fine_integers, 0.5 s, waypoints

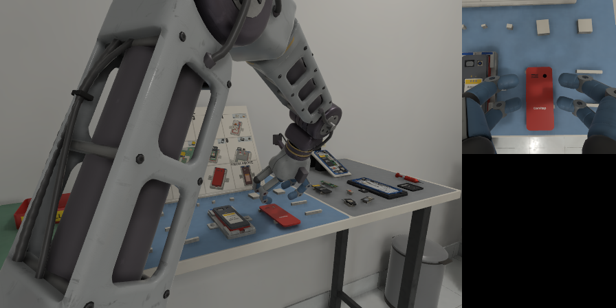R 937 -15 57, 34 37 -86, 73 -69 -1, 50, tips 18 -33 132, 18 33 132, -18 33 132, -18 -33 132. Base. Camera 279 -164 323, 90 37 -23, 38 -92 0
93744,-1547,5681,-26140,-11247,-7004,4964,1842,-3281,13195,1842,3284,13172,-1842,3269,13193,-1842,-3273,13190,0,0,0

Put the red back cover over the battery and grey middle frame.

93704,-1531,2035,-26199,-11277,-6905,4998,1842,-3297,13196,1842,3311,13180,-1842,3296,13200,-1842,-3251,13183,-1,0,-1
